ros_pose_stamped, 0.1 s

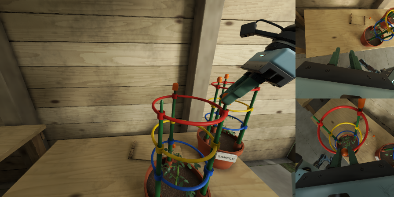R 271 -389 1216, 53 24 -82, 42 -91 0, 21. L 466 110 1195, 34 -46 -82, -80 -59 0, 30. Base. Head -40 19. Camera 201 -60 1307, 72 -61 -33, -64 -77 0
right_pose: {position: {x: 0.2711, y: -0.3885, z: 1.2160}, orientation: {x: -0.931, y: -0.204, z: -0.296, w: 0.064}}
right_gripper: {position: 0.0208}
left_pose: {position: {x: 0.4658, y: 0.1096, z: 1.1947}, orientation: {x: 0.851, y: -0.430, z: 0.269, w: 0.135}}
left_gripper: {position: 0.0303}
base: {forward: 0.0000, left: 0.0000, turn_left: 0.000}
head: {pan: -0.698, tilt: 0.340}

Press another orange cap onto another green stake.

right_pose: {position: {x: 0.2719, y: -0.3879, z: 1.2115}, orientation: {x: -0.933, y: -0.203, z: -0.289, w: 0.064}}
right_gripper: {position: 0.0005}
left_pose: {position: {x: 0.4657, y: 0.1097, z: 1.1947}, orientation: {x: 0.851, y: -0.430, z: 0.269, w: 0.135}}
base: {forward: 0.0000, left: 0.0001, turn_left: 0.000}
